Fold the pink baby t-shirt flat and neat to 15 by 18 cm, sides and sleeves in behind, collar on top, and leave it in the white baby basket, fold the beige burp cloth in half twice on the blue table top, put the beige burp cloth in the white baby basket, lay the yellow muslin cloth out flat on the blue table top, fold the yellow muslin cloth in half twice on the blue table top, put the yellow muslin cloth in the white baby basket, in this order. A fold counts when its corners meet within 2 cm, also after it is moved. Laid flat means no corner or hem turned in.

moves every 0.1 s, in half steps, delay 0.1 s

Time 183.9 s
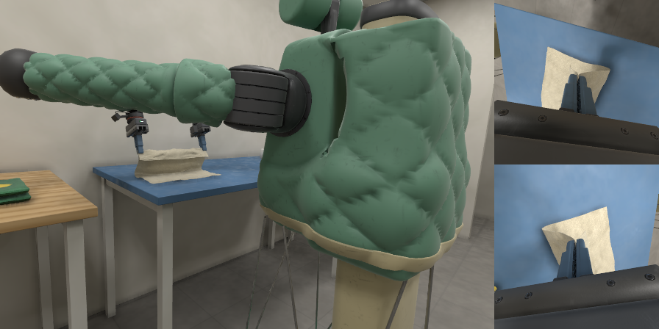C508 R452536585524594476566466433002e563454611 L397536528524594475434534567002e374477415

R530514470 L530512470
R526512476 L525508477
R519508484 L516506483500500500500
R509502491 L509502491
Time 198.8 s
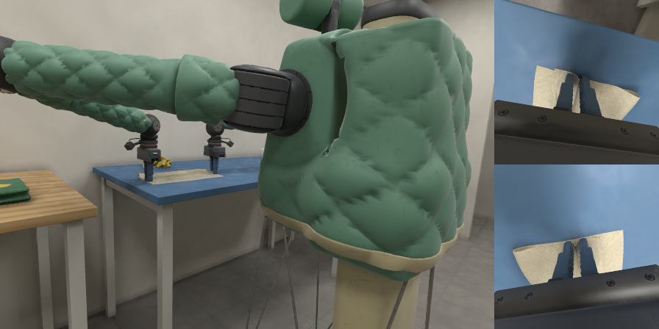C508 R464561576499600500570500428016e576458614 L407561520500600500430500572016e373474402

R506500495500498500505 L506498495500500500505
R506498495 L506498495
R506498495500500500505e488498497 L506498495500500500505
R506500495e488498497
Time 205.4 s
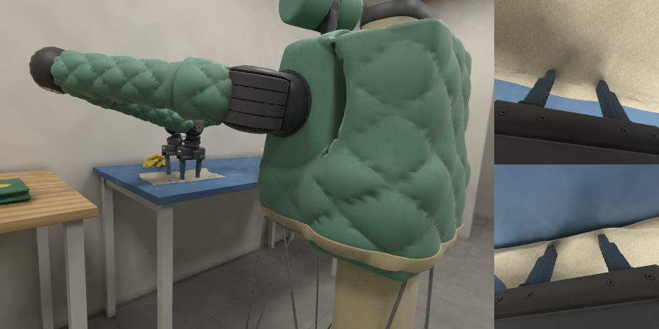C508 R423561562506600493571500570065e536472604 L443561540494600506572500570065e379471436

R502500499
R502500499500500500497 L502498499501500502497
L502498499501500502497
R503500501499500498493 L502498499501500502492
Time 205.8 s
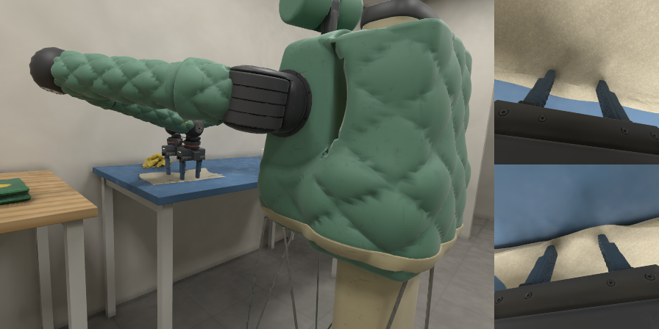C508 R423561562506600493571501570062e536472604 L443561540494600507572500570062e379471436

R503498501498500496500 L502498499504500503500
R502498499496500497495 L502498499504500503495
R502498499496500497500 L502498499502500504500
R503498501498500496495 L502496499502500504495
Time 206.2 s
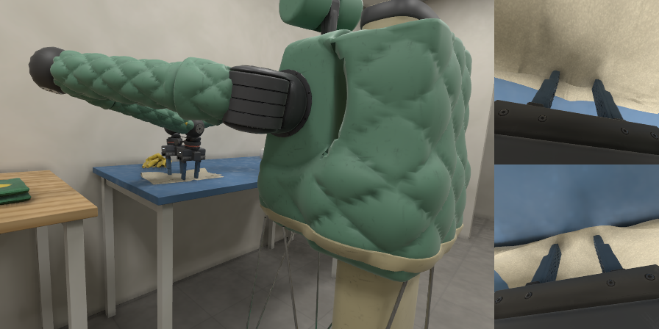C508 R423561562508599491571501570052e535473604 L443561540492599509572500570052e379470436

R502498499498500496500 L502496499504500503500
R502498499496500497495 L502498499504500503495
R502498499496500497500 L502498499502500504500
R504498498496500497496 L503498501502500504496
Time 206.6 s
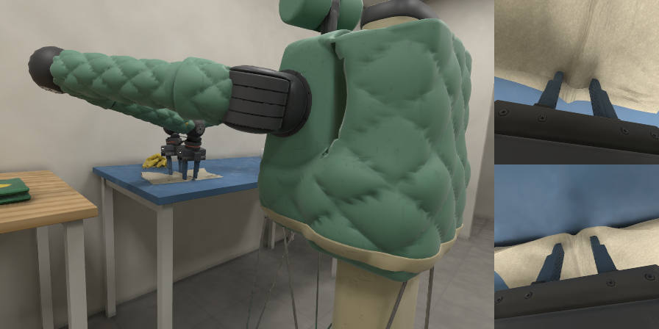C508 R423561562510599489571500570042e535474604 L443561540490599511572500570042e379470436

L503498501504500503500
R503498501497500499495 L502496499504500503495
R502498499496500497500 L502498499504500503500
R502498499496500497500 L502498499502500504500
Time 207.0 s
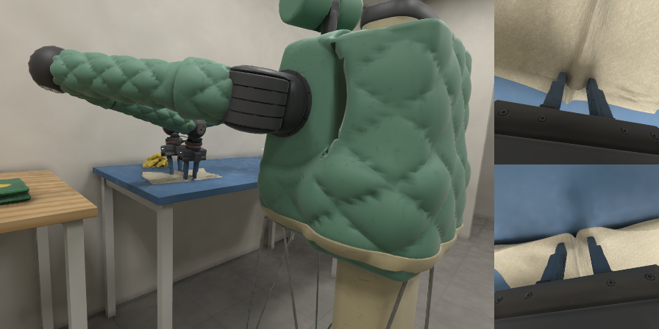C508 R423561562512598487571500570033e534474604 L443561540488598513572500570033e379470436

hold
hold
R502498499499500498495 L504498498503500501495
R502498499498500496490 L504498498504500503490
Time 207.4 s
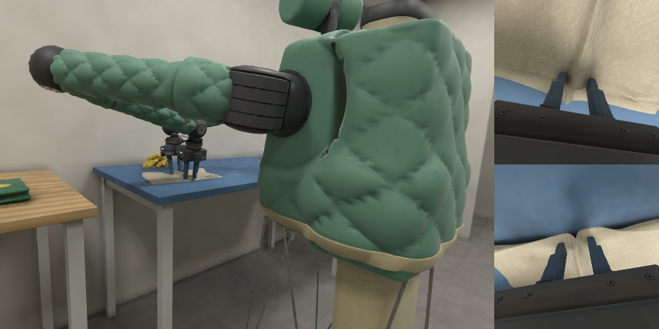C508 R423561562513598486571500570028e534475603 L443561540487598514572500570028e379470436

R502498499496500497500e488506494 L502498499502500504500
R503498501497500499495e489508496 L503498501502500504496
R503498501497500499500 L503498501504500503500
R503498501496500497496 L502498499504500503495
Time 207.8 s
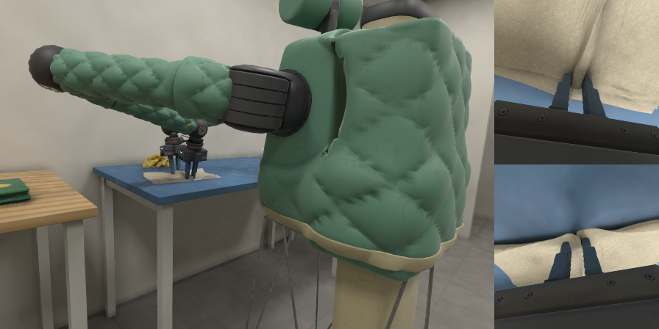C508 R423561562515598484571500570019e533475603 L443561540485598516572500570019e379469436

L502498499504500503500
R502498499498500496495 L502498499502500504495
R504498498496500497500 L502498499502500504500
R504498498496500497496 L503498501504500503493
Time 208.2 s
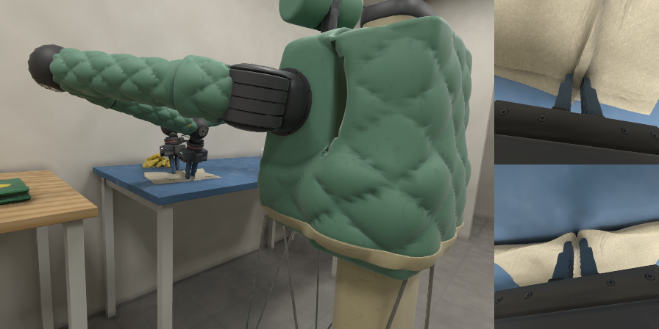C508 R423560562517597482571500570011e533476603 L443561540483597518572500570014e379469436

L503498501504500503500
R502502499498500496500 L502498499502500504494
R502502499496500497500 L502498499502500504494
R502502499496500497500 L502498499504500503494
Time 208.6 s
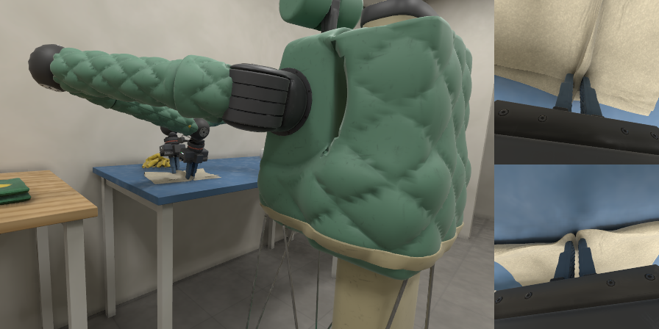C508 R423560562519596480571500570008e532476603 L443561540480596520572500570012e379469436

hold
hold
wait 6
L503496501500500500510
L502494499500500500507
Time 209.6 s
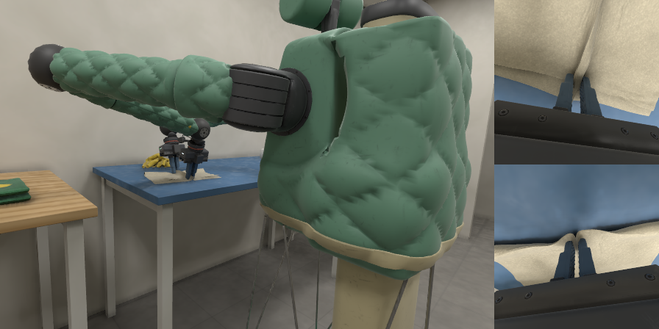C508 R423560562520596479571501570008e532477603 L443561540480596521572500570012e379469436

L502490499497500499500
R504502498 L499490498494500496500
L498492496492500493500
L497494495491500491508
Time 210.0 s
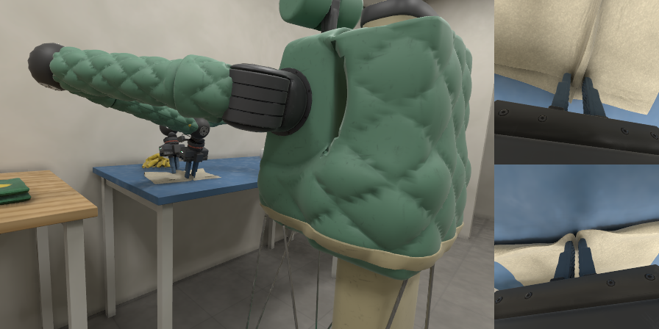C508 R423560562520596479571501570008e532477603 L443559539483597518572500570019e379468435

L496496495489500490500
L495498498488500488510
L496500500490500489500e503506505
L498500501492500493500
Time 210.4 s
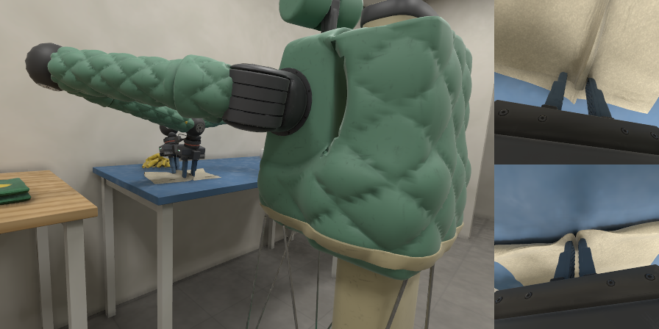C508 R423560562520596479571501570008e532477603 L442559539490599510572500570030e379469434

L500500500
L502502499
L502504499
L502504499
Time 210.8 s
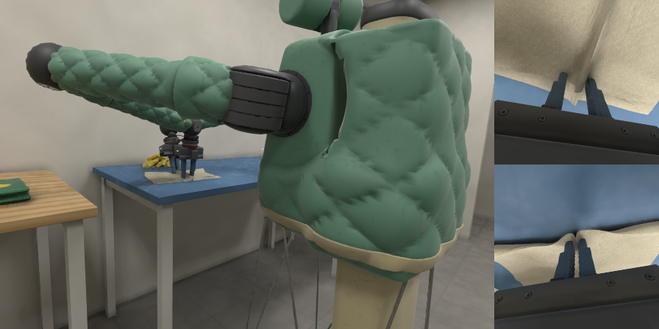C508 R423560562520596479571501570008e532477603 L441560539492599508572500570030e379469434

L502504499
hold
L503500501
L503498501500500500497
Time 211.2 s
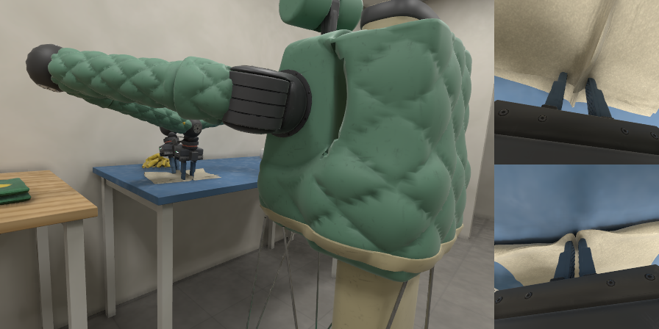C508 R423560562520596479571501570008e532477603 L441561539492599508572500570030e379469434

L504498500
L505498502500500500495
L505498502
L504498503500500500497
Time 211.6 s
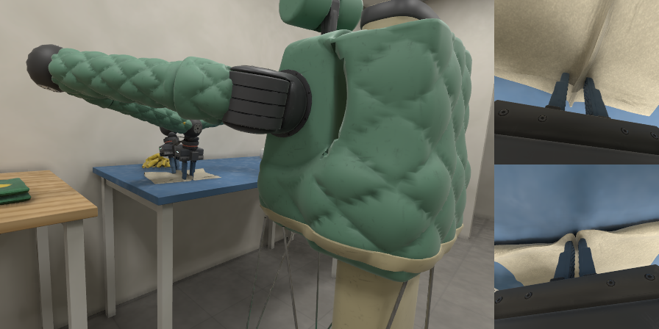C508 R423560562520596479571501570008e532477603 L442561539493599508572500570024e379470435

L504498503
L505498502500500500496
L505498502
L505498502500500500497
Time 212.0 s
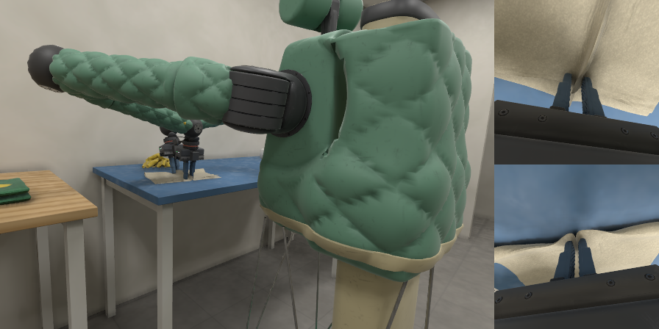C508 R423560562520596479571501570008e532477603 L442561540493599508572500570017e379470436

L505498502
L504498503
hold
hold
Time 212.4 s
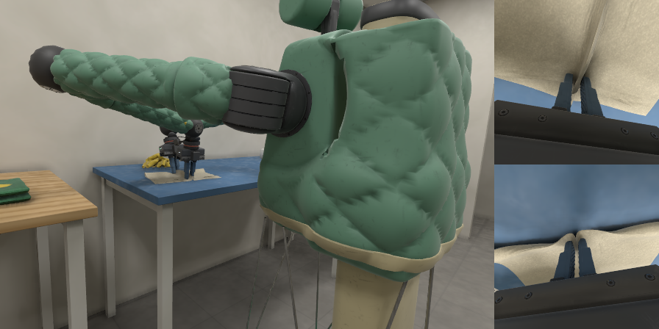C508 R423560562520596479571501570008e532477603 L442561540493599508572500570014e379470436

hold
R504498500500500500505 L503496501500500500494
R505494502502500499508 L503496501500500500493
R505492502504500503500 L502494499498500501493
R504490500506500508500e500494500 L504492498500500500494
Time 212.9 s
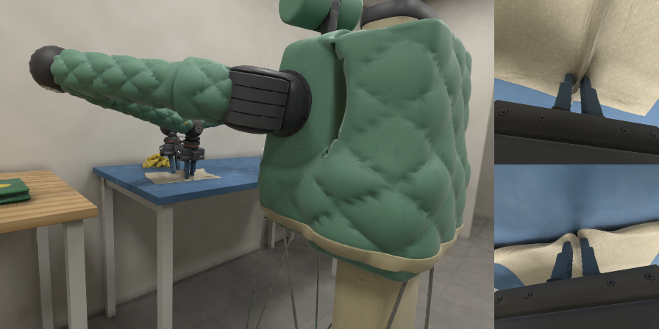C508 R423560563520596480571500570016e533477603 L442561540493599507572500570005e379469436

R507490501510500511500e503488501
R505492502511500510500
R502498499511500510500
R502500499511500510500
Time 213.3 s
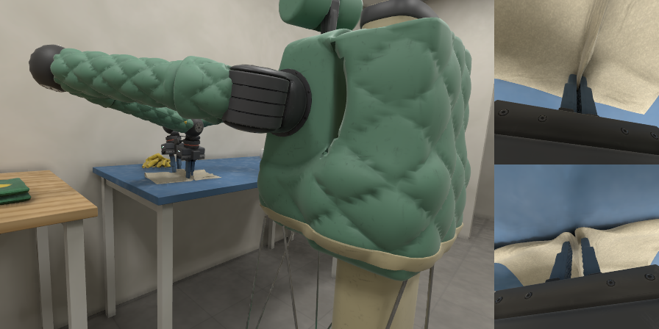C508 R424559563513598486571500570016e535472604 L443560540493599508572499570003e379469436

R502502499509500509500
R503502501505500506500 L502498499
R502504499
R502504499501500502500
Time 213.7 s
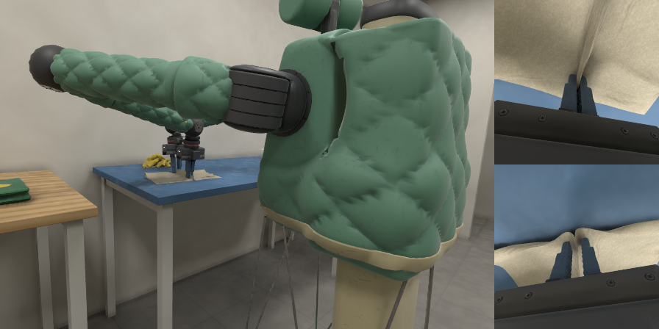C508 R424560563508599492571500570016e536472605 L443560540493599508572499570003e379469436

R502504499
R503502501
hold
R502498499500500500495
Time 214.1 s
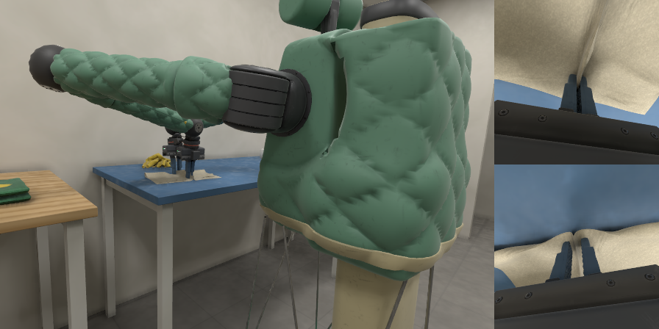C508 R424561563507599492571501570016e537472605 L443560540493599508572499570003e379469436

R501498497
R498498496500500500492
R497498495
R497498495500500500495
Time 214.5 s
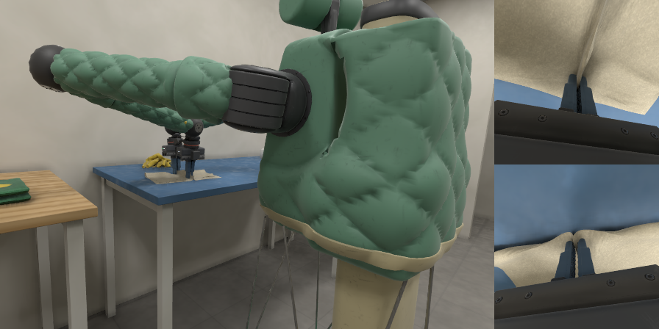C508 R423561562507599492571501570006e536472604 L443560540493599508572499570003e379469436

R498496496
hold
R502496499
R504494498
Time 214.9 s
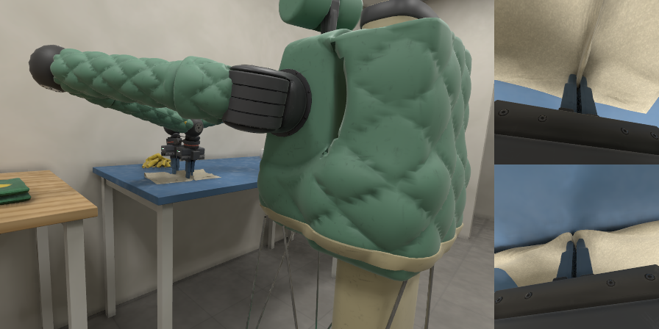C508 R423561562507599492571500570003e535472604 L443561540493599508572499570003e379469436

hold
R502496499
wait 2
L502496499499500503506
L502492499499500503511
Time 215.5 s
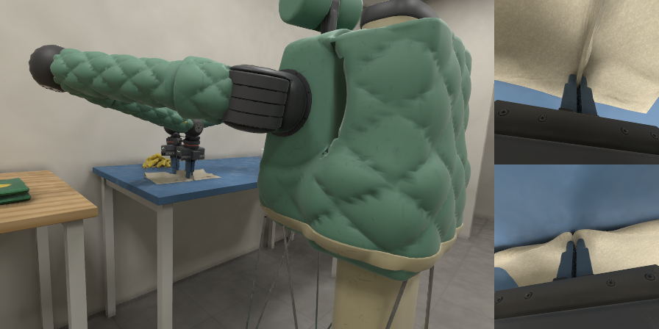C508 R423560562507599492571501570003e535472604 L442560540493599508572500570003e379469436

L503490501500500500500
L504492498500500500503
L506494495
L513496490499500498503
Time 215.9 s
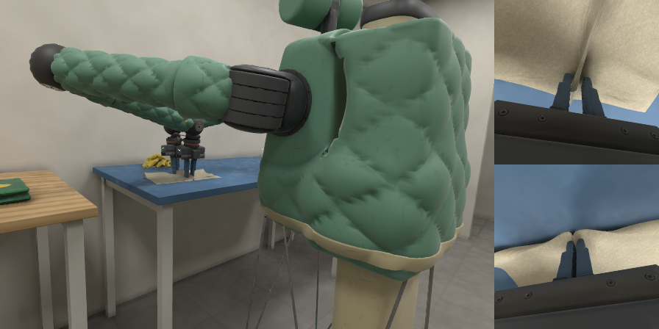C508 R423560562507599492571501570003e535472604 L443559540492599507572500570017e379468436

L516496483498500496500
L519496480496500497500
L516496483
L514498487497500499500
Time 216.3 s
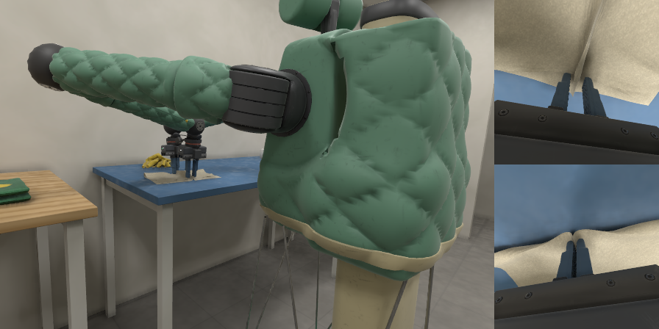C508 R423560562507599492571501570003e535472604 L446559537494600506572500570020e379469435

L510500493
L505502497
L502506499
L502508499
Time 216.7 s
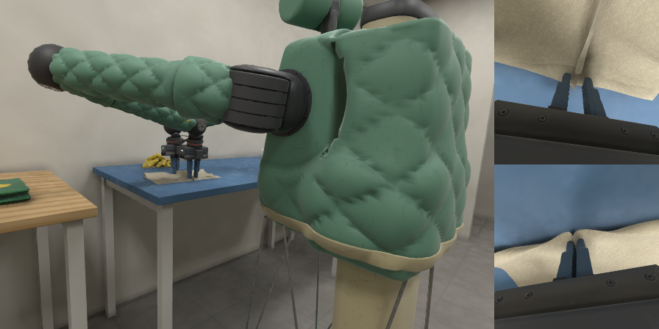C508 R423560562507599492571501570003e535472604 L447560535495600505572500570020e379469435

L502506499
L503502501
L503500501
L502498499500500500497
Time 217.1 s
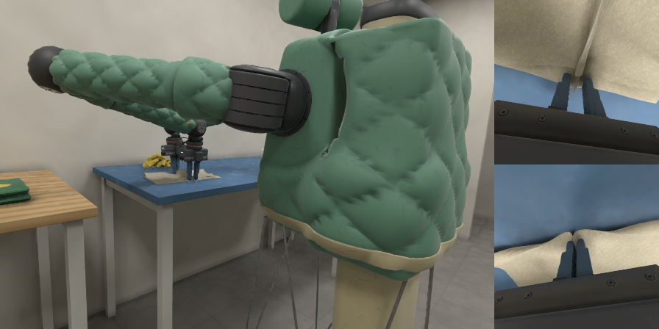C508 R423560562507599492571501570003e535472604 L447561536495600505572500570020e379470436

L502498499503500501500
L502498499504500503492
L502498499504500503500
L502498499504500503497
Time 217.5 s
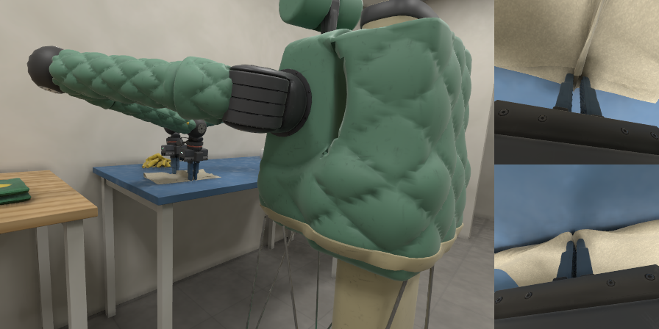C508 R423560562507599492571501570003e535472604 L447561535494600507572500570012e379470435

L502498499502500504500
L503498501502500504497
L503498501504500505500
hold
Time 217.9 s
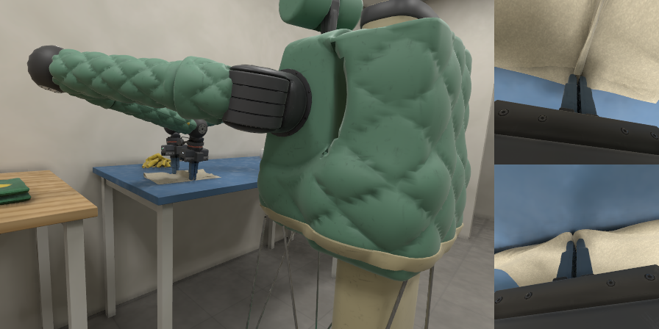C508 R423560562507599492571501570003e535472604 L447561536492599509572500570003e379470435

L502498499504498503500
L502496499504500503500
hold
L502496499501500502500
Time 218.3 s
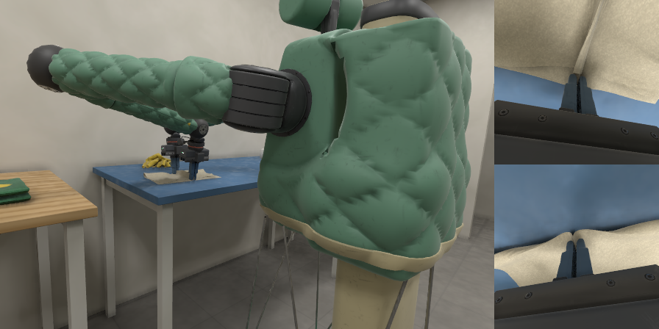C508 R423560562507599492571501570003e535472604 L447561535490599511572500570003e379469435

hold
hold
hold
R502492499 L504492500
R502488499 L503486501
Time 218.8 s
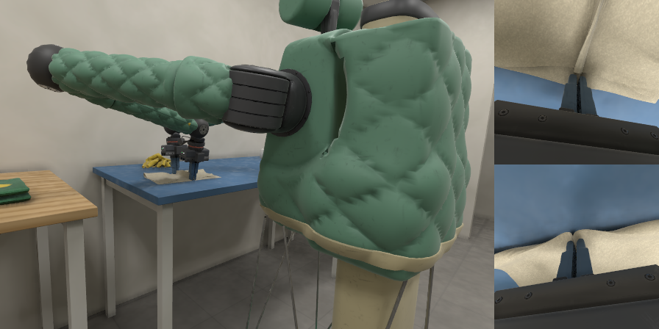C508 R423560562507599492571501570003e535472604 L447560536489599511572500570003e379469435

R503480501e491496495 L502480499
R503472501 L502474499
R502466499 L504466498
R504466498 L502464499e504484500
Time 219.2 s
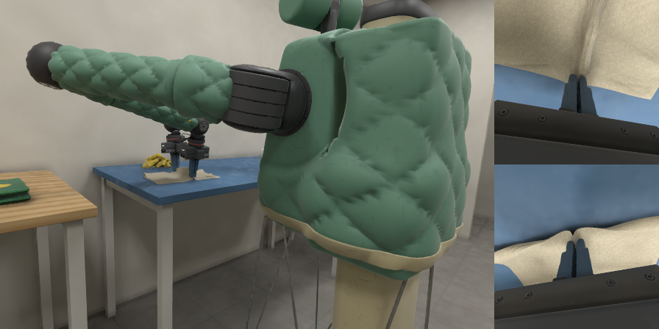C508 R423556562507599492571501570003e536469604 L447556535489599511572500570003e379466434

R502464499 L503462501
R502462499e493488494 L503460501
R503460501 L502460499
R502456499 L502456499
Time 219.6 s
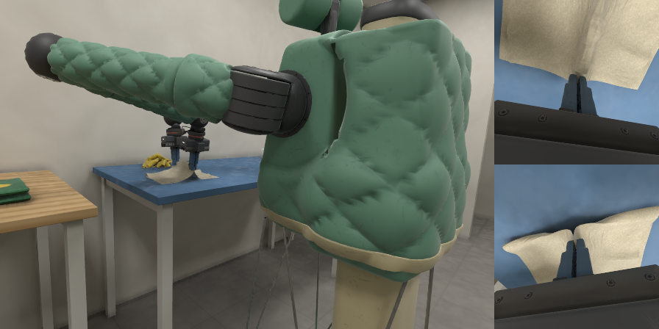C508 R423547562507599492571501570003e537464604 L447547536489599512572500570003e379461432

R504452498 L504452498
R502446499 L503446501
R503440501e495482494 L503440501
R503438501e497476493 L502438499
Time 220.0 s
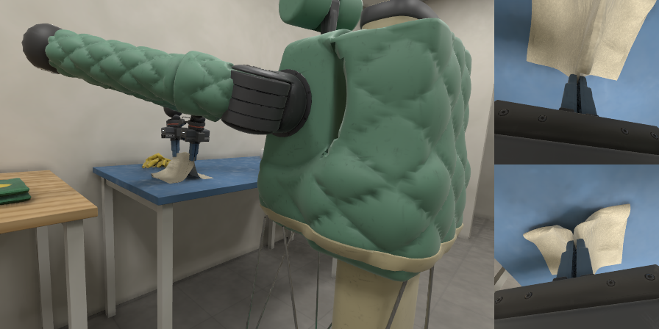C508 R423538562507599492571501570003e538460603 L447538536489599512572500570003e380456430

R502436499e497478493 L504436498
R504440498 L504440498
R503442501 L503442501
R503446501 L501446502e505478497
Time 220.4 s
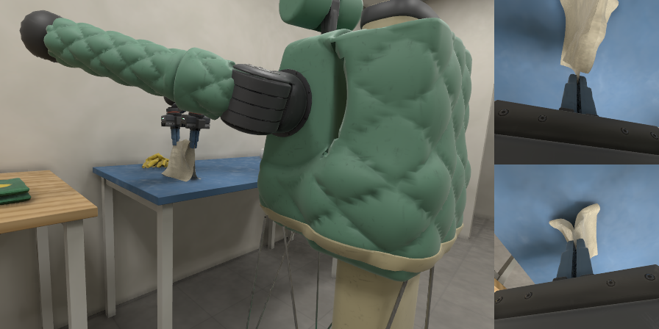C508 R423525562507599492571501570003e540453602 L447525535489599512572500570003e381450428

R503452501 L502454499
R502458499 L504458498
R504470498e490494494 L504472498
R504482498 L503482501
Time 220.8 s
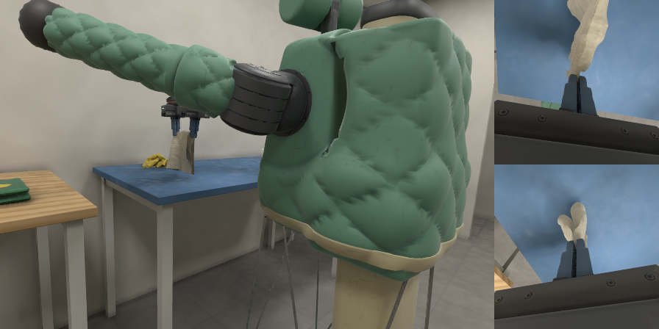C508 R423515562507599492571500570003e540450601 L447515535489599511572500570003e382445426

R502490499 L503490501
hold
hold
hold
